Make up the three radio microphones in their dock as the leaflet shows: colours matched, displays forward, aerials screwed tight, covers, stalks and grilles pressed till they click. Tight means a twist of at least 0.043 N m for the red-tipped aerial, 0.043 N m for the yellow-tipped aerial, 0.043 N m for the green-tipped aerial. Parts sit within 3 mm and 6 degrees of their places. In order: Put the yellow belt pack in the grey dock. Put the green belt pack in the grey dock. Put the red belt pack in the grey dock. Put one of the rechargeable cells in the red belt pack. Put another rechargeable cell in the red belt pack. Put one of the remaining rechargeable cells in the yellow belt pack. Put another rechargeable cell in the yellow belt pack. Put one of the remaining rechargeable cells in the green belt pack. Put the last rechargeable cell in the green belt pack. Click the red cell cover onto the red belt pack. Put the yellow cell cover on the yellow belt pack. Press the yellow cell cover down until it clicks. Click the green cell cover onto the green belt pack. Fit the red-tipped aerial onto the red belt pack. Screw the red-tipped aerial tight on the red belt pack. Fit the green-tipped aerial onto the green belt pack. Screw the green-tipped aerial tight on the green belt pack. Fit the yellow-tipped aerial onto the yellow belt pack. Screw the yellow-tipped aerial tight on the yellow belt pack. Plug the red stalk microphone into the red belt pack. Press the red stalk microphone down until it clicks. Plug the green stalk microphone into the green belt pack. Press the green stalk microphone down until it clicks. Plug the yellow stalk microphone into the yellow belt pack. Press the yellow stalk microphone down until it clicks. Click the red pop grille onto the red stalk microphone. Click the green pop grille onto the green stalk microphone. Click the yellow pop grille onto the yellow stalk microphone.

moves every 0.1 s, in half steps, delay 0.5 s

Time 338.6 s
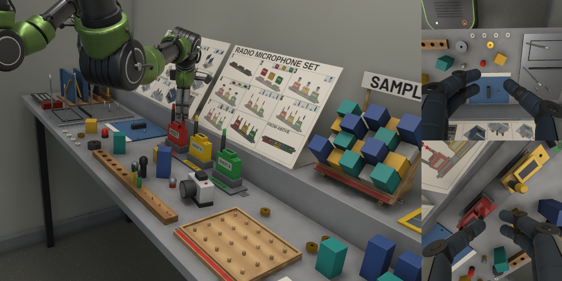C521 R483588529500600501498501400021t500481645i512518647m488518646e453535430 L397559559500600499448501585031t500525645i512477647m488476646e370541476

R500496498t500503499
hold
hold
hold
R493500481
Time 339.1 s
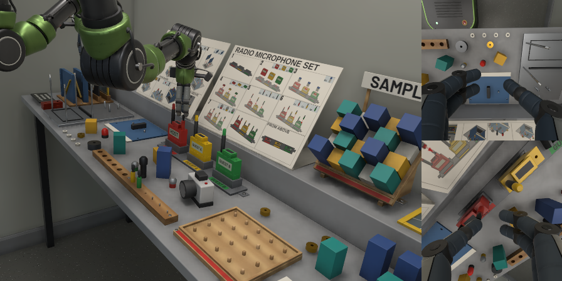C521 R483586529500600500498500400022t500479646i512518647m488518646e453535430 L397558559500600499448501585031t500525645i512477647m488476646e370541476

R485502462
R476508430498500500500
R467512402
R460512383496500499500
R455514373496502501500
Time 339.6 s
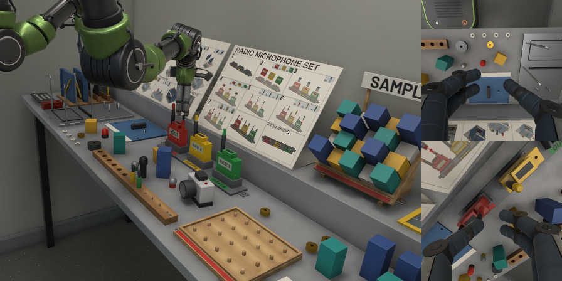C521 R483586528500600500498500400021t500481646i512518647m488518646e453535429 L397559559500600499448501585031t500525645i512477647m488476646e370541476

R454514370496502501500
R454514368496502501500
R454514368496500499500
R454516368494500499500
R454518370
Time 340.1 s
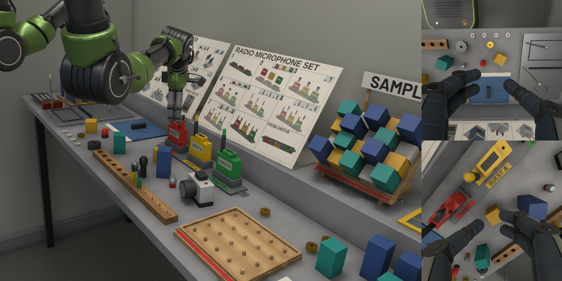C521 R477588510500600498497498400021t500481646i512518647m488518646e447540412 L397558559500600499448501585031t500525645i512477647m488476646e370541476

R455524373494502501500
R458540383
R464556400
R475564432
R485558462
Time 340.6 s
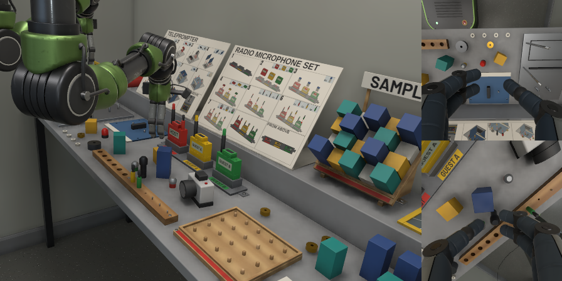C521 R468591485500600496497496400021t500481646i512518647m488518646e440541391 L397558559500600499448501585031t500525645i512477647m488476646e370541476

R494540483
hold
hold
hold
hold
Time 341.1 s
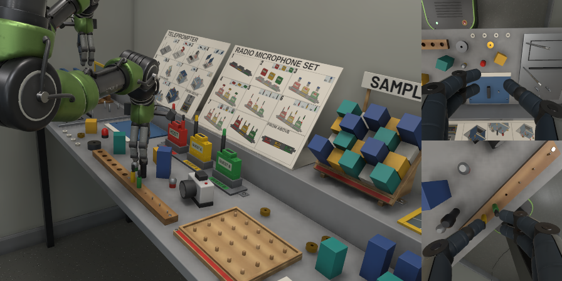C521 R461602464500600494496494400021t500481646i512518647m488518646e432536369 L397558558500600499448501585031t500525645i512477647m488476646e370541476

R498510498
R496524497
R496540499
R496550499
R498550500
R498542500
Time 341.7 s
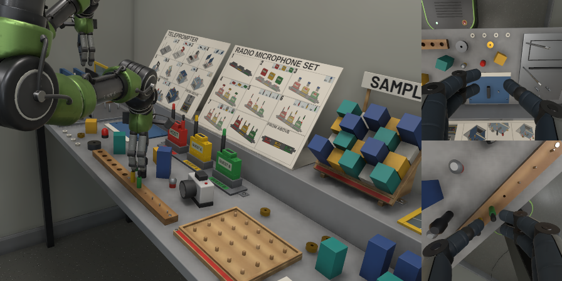C521 R461604464500600493496493400021t500481646i512518647m488518646e432536369 L397558559500600499448501585031t500525645i512477647m488476646e370541476

R498528498
R498514498500500500500
hold
hold
hold
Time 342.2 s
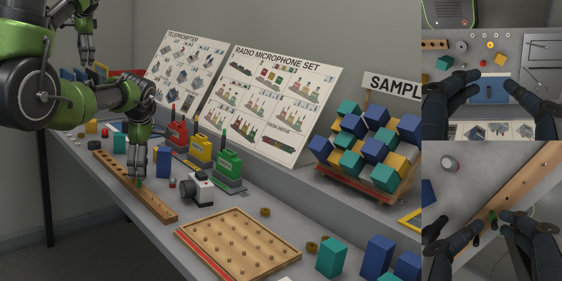C521 R461613464500600493496493400021t500481646i512518647m488518646e433537370 L397558559500600499448501585031t500525645i512477647m488476646e370541476

Rt500506500i500495500m500496500
hold
Rt500506500i500495500m500496500
Rt500506500i500495500m500495500
Rt500506500i500495500
Rt500506500i500495500m500495500
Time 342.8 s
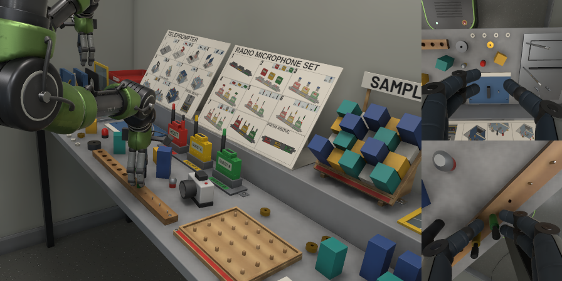C521 R460615464500600493496493400019t500482646i512517647m488518646e433537371 L397558558500600499448501585031t500525645i512477647m488476646e370541476

Rt500501499i500500499m500495500
Rt500500499i500500499m500495500
Rm500495500
Rt500504499i500497500m500500499
Rt500507498i500495499m500499499
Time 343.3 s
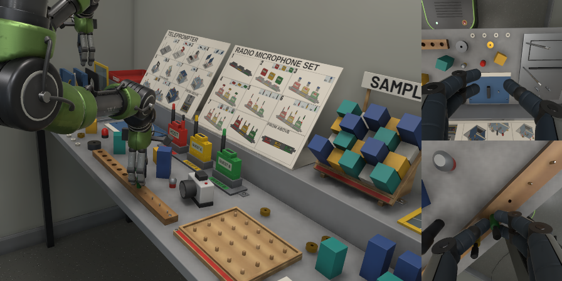C521 R460615464500600493496493400004t500490646i512511647m488511646e433537371 L397558558500600499448501585031t500525645i512477647m488476646e370541476

Rt500506498i500496499m500500499
Rt500504498m500498499
Rt500503499
hold
hold
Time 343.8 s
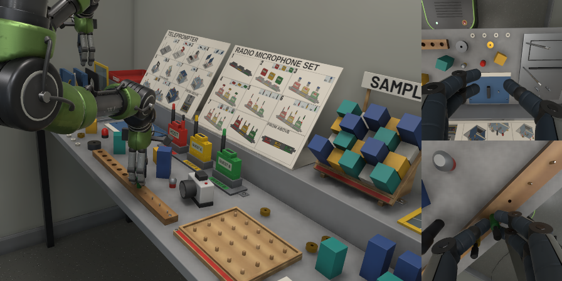C521 R460615463500600493496493400002t500491646i512512647m488508647e433537371 L397558558500600499448501585031t500525645i512477647m488476646e370541476

hold
hold
R500500500
R500500502
hold
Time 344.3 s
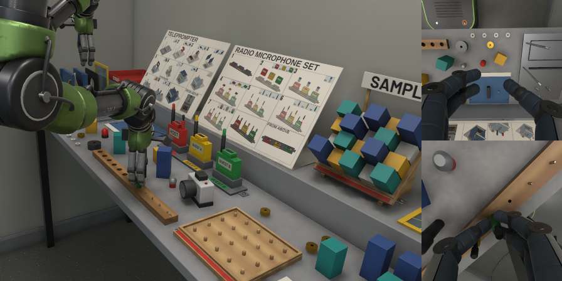C521 R460615464500600493496493400002t500492646i512512647m488508646e433537371 L397558559500600499448501585031t500525645i512477647m488476646e370541476

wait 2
R498482498
R500462500
R502430500
R510406503
R531394508
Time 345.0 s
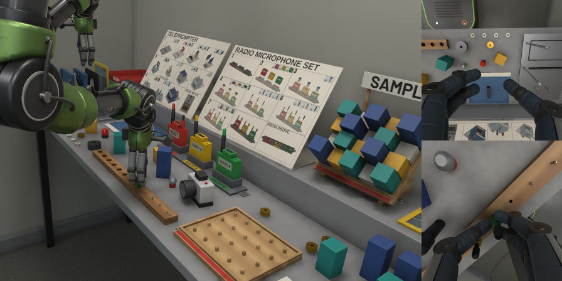C521 R461615464500600493496493400002t500492646i512512647m488508646e433537371 L397558559500600499448501585031t500525645i512477647m488476646e370541476

R559398514i500495498
R588422522t500504498
R609448528498502500500t500505498i500494498m500497499
R623472531
R629486532t500503499i500496498m500498499
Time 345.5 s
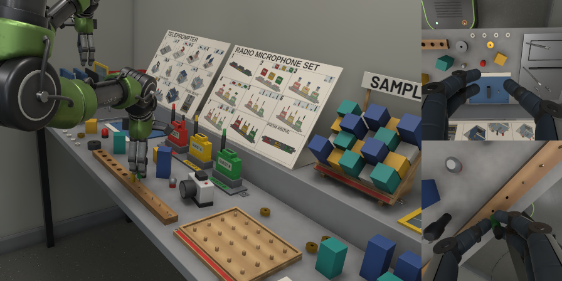C521 R461604464500600493496493400002t500492646i512512647m488508646e432537370 L397558558500600499448501585031t500525645i512477647m488476646e370541476

R631492533500502500500
R633494533500502498500
R631496533500502498500i500495498
R631496533500502498500
R625500532t500504498
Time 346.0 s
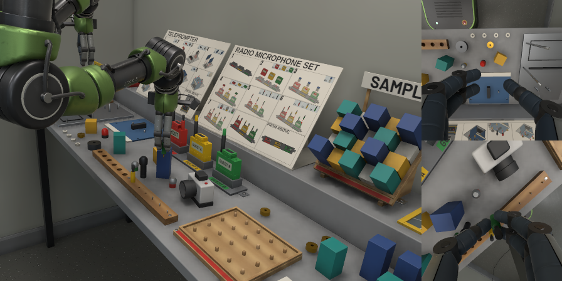C521 R481591470499600493495493400001t500492645i512511647m488508646e434540386 L397558559500600499448501585031t500525645i512477647m488476646e370541476

R617502529500502498500t500505498
R594510523m500498499
R566514515i500494498
R535512507
Rt500504499
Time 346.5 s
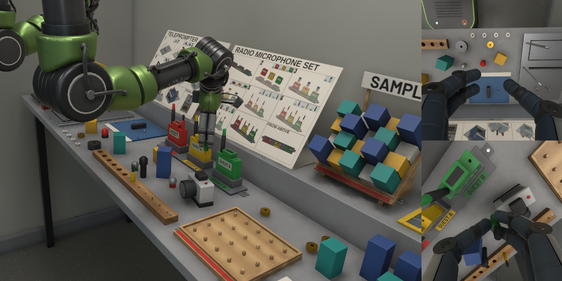C521 R508591477499600493494493400001t500492646i512511646m488508646e449541404 L397558559500600499448501585031t500525645i512477647m488476646e370541476

Rt500503499i500495499m500499500
hold
hold
hold
R498502498496500497500
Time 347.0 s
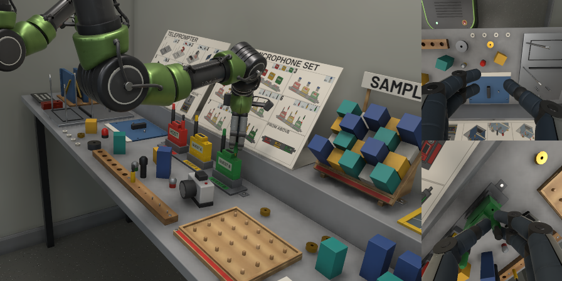C521 R524593481499600493493493401000t500492645i512511646m488508646e458539411 L397558559500600499448501585031t500525645i512477647m488476646e370541476

R496504497494500497500
R496506497
hold
R498502498
hold
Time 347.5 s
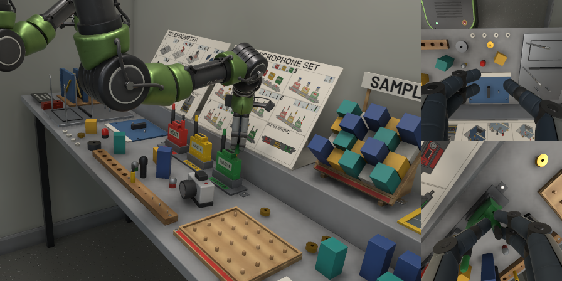C521 R525593481500600493493493401001t500492646i512511647m488508646e458539411 L397558559500600499448501585031t500525645i512477647m488476646e370541476

hold
R498502498
R500502498
R500504498
R500504498
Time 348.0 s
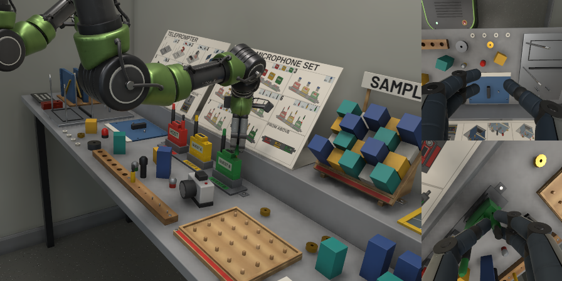C521 R524594481501600490493491401001t500492646i512511647m488508646e458539412 L397558559500600499448501585031t500525645i512477647m488476646e370541476

R498506498
R498506498
R498508498
R498508498
R498508498
hold
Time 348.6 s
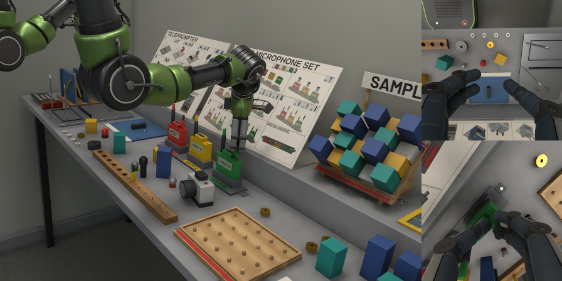C521 R524595481501600490493491401001t500492646i512511647m488508646e458539412 L397558559500600499448501585031t500525645i512477647m488476646e370541476

hold
Ri500494497m500498499
Rt500504499
Rm500497499
hold
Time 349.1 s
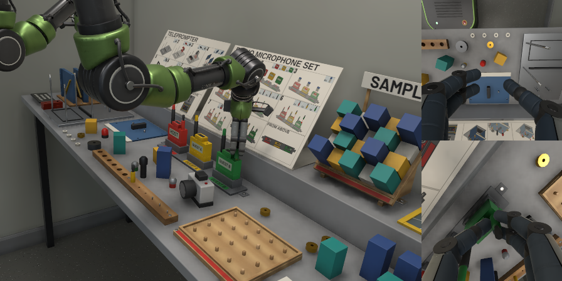C521 R524597481501600491493491401001t500492645i512511647m488508646e458539412 L397558559500600499448501585031t500525645i512477647m488476646e370541476

R498500498
R498496498
R498492498
R498490498t500503499m500499500
Ri500495498
hold
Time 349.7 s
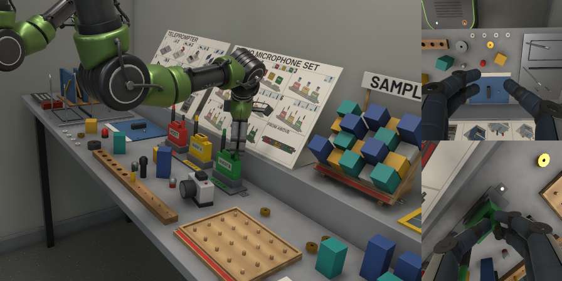C521 R524597481501600491493491401000t500492646i512511647m488508646e458539412 L397558559500600499448501585031t500525645i512477647m488476646e370541476

hold
hold
R500492500
R500488500
R500488500
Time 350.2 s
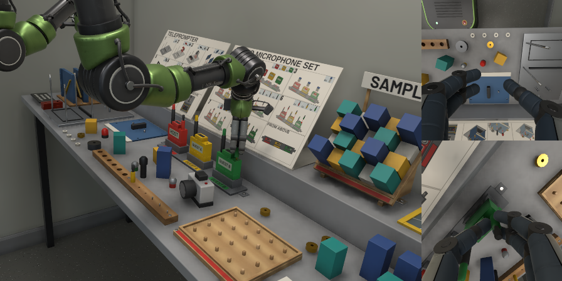C521 R524595481501600490493491401001t500492646i512511647m488508647e458539412 L397558559500600499448501585031t500525645i512477647m488476646e370541476

R498492498
hold
R496498497
R498500500
R498502500
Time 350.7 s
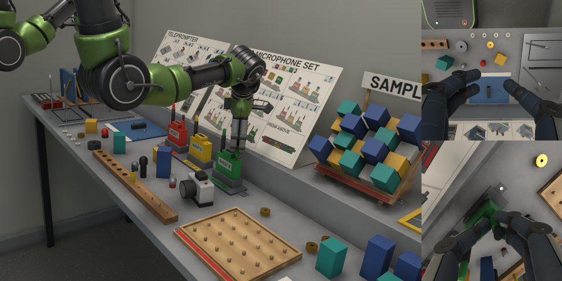C521 R524594481501600490493491401001t500492646i512511647m488508647e458539412 L397558559500600499448501585031t500525645i512477647m488476646e370541476

hold
R498502498
hold
hold
hold
hold
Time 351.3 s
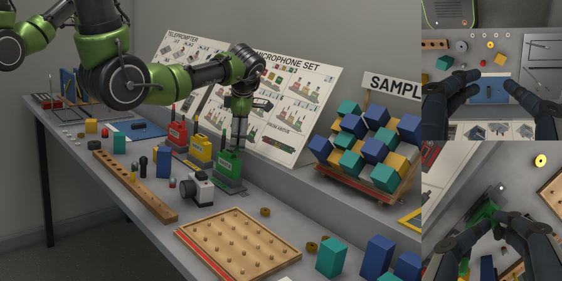C521 R524594481501600490493491401001t500492646i512511647m488508647e458539412 L397558559500600499448501585031t500525645i512477647m488476646e370541476

R498500500
R498504500
R498504500
R498506500
R498506500
R498506498
R498508498
R498510498
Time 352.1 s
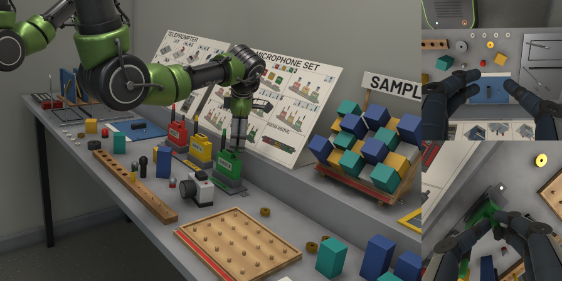C521 R524595481501600490493491401001t500492646i512511647m488508647e458539412 L397558559500600499448501585031t500525645i512477647m488476646e370541476

hold
R498498498m500498499
hold
hold
hold
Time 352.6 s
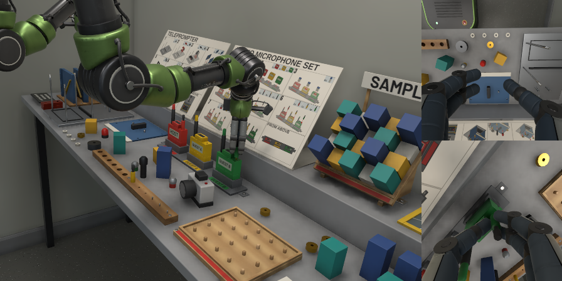C521 R524596482501600490493491401001t500492646i512511647m488508647e458539412 L397558559500600499448501585031t500525645i512477647m488476646e370541476

hold
hold
R498496498
R498492498i500496499
R500490498
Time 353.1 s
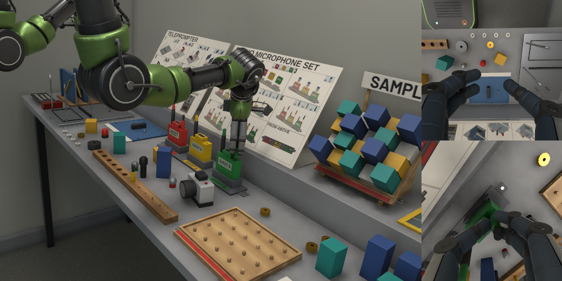C521 R524596482501600491493491401000t500492646i512511647m488508646e458539412 L397559559500600499448501585031t500525645i512477647m488476646e370541476

R500490500m500499499
R500492500
hold
R498496498
hold
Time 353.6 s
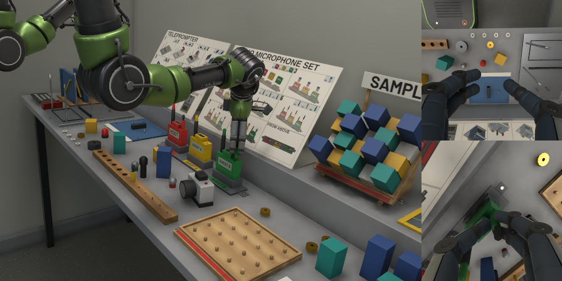C521 R524596481501600490493491401001t500492646i512512647m488508646e458539412 L397558559500600499448501585031t500525645i512477647m488476646e370541476

hold
hold
R498496498505500497500
R499494496507500495500
hold
R499498496
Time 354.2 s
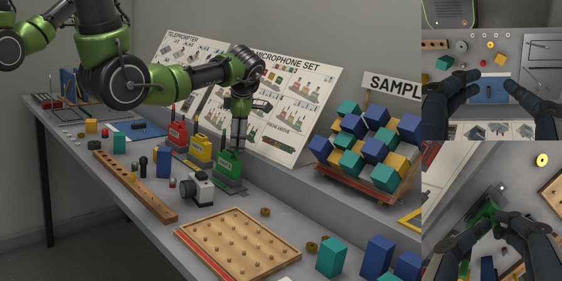C521 R524595481501600490493491401001t500492646i512512647m488508646e458539412 L397558559500600499448501585031t500525645i512477647m488476646e370541476

R498500498
hold
hold
hold
hold
R498500498
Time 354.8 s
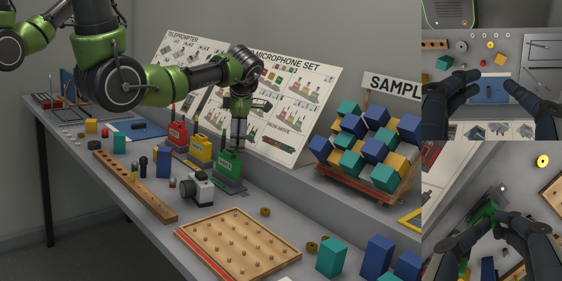C521 R524594481503600493493494400001t500492646i512512647m488508646e456540410 L397558558500600499448501585031t500525645i512477647m488476646e370541476

R500502498
R500504498
R502506500
R500506500
R500506498
R498506498
R498508498
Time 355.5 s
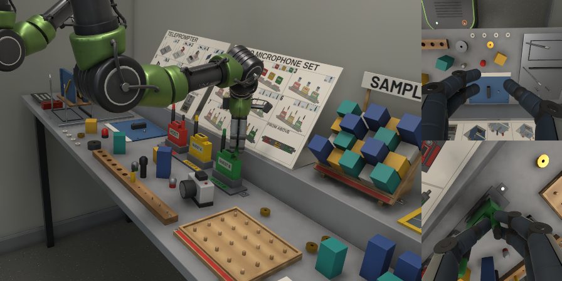C521 R524595481503600493493494400001t500492646i512512647m488508646e456540410 L397558559500600499448501585031t500525645i512477647m488476646e370541476

R498508498i500495498m500499500
hold
R498498498i500494498
Rt500503498m500498499
hold
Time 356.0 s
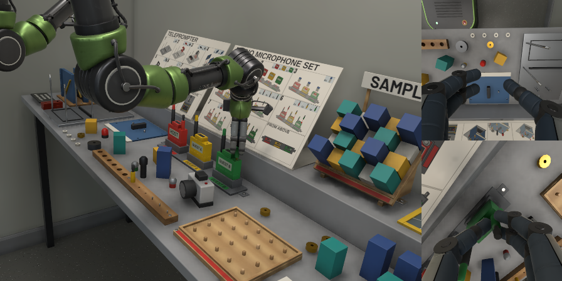C521 R524596481503600493493494400001t500492646i512512647m488508646e456540410 L397558559500600499448501585031t500525645i512477647m488476646e370541476

hold
Rm500499500
hold
Rt500503499i500495498
R498496498
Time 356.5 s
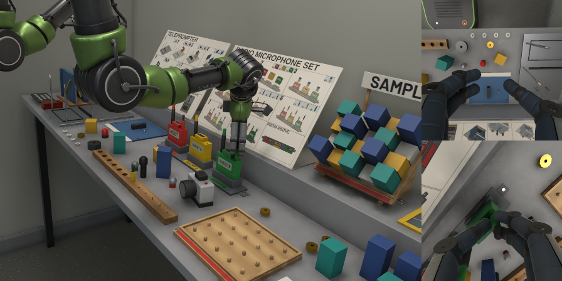C521 R524597481503600493493494400001t500492645i512511647m488508646e456540410 L397559559500600499448501585031t500525645i512477647m488476646e370541476

R498492500
R498490500
R498488500
hold
hold
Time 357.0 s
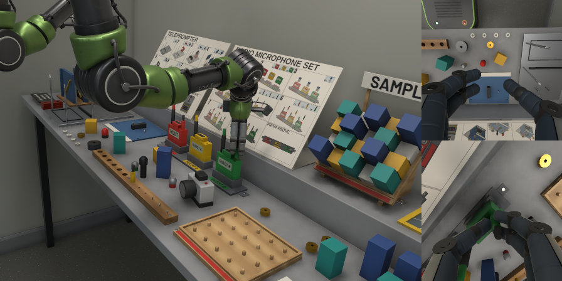C521 R524596481503600493493494400001t500491645i512511647m488508646e456540410 L397558559500600499448501585031t500525645i512477647m488476646e370541476

hold
hold
R498494498498500502500
R498492498495500503500
R498494498
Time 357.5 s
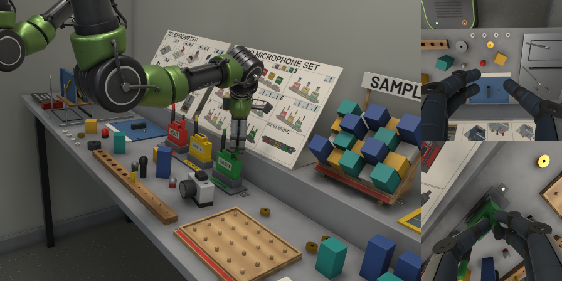C521 R524595481503600493493494400001t500491645i512511647m488508646e456540410 L397558559500600499448501585031t500525645i512477647m488476646e370541476

R498500498496500501500
hold
hold
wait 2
R498500498
R496502499
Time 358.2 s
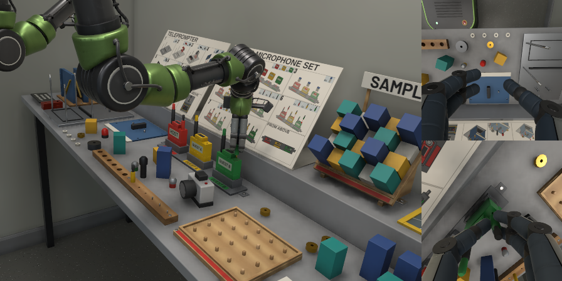C521 R524594481502600491493491401001t500491645i512511647m488508646e457539411 L397558559500600499448501585031t500525645i512477647m488476646e370541476

R496504499
R496506499
R498506498
R498506498
R498510498
R498498498t500504499
hold
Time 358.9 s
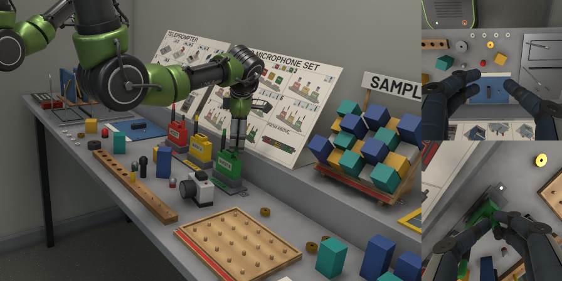C521 R524595481502600490493491401001t500491645i512511647m488508646e457539411 L397558559500600499448501585031t500525645i512477647m488476646e370541476

hold
Rm500498499
hold
hold
Rm500499500
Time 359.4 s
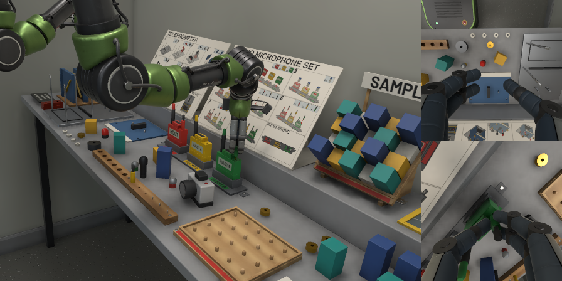C521 R524595481502600490493491401000t500492646i512511646m488508646e457539411 L397559559500600499448501585031t500525645i512477647m488476646e370541476

R498496498t500503499
hold
R500496498
R500496498
hold
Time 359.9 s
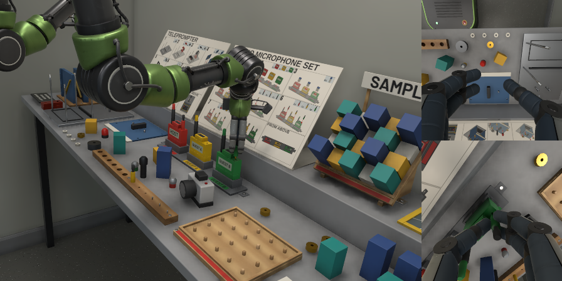C521 R524595481502600490493491401000t500492646i512511646m488507646e457539411 L397558559500600499448501585031t500525645i512477647m488476646e370541476

hold
hold
R500496498506500499500
R502492498510500499500
R501494496
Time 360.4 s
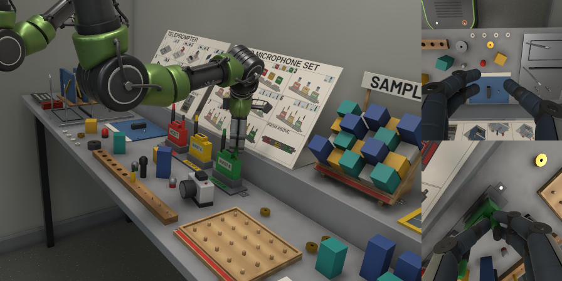C521 R524595481502600490493491401001t500492646i512511646m488508647e457539411 L397558559500600499448501585031t500525645i512477647m488476646e370541476

R500498498
R498502498502500500500
hold
hold
hold
hold
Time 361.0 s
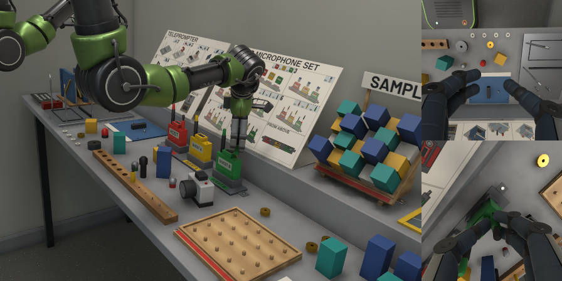C521 R524594481502600495493495400001t500492646i512511646m488508647e456540410 L397558559500600499448501585031t500525645i512477647m488476646e370541476

R498500498
R498502498
R498504500
R498506500
R500506500
R500506498
R500506498
